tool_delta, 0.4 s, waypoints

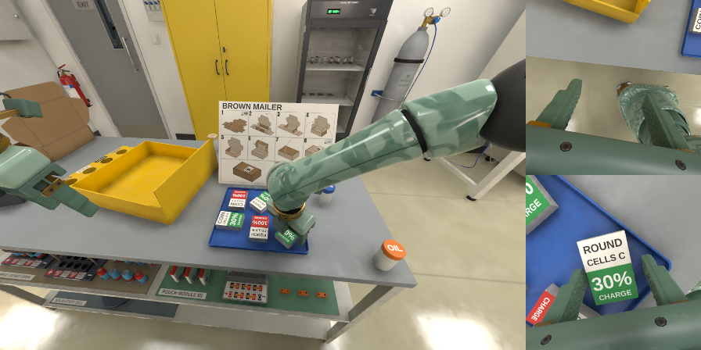R 77 427 277, 15 98 14, 70 0 -71, 64. L -333 230 201, 4 98 21, 98 0 -20, 70. Base. Head 6 39. Camera 1304, 0 63 78, 100 0 0

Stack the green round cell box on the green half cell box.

R500500500500500500494 L500500500 B500500500 E499500
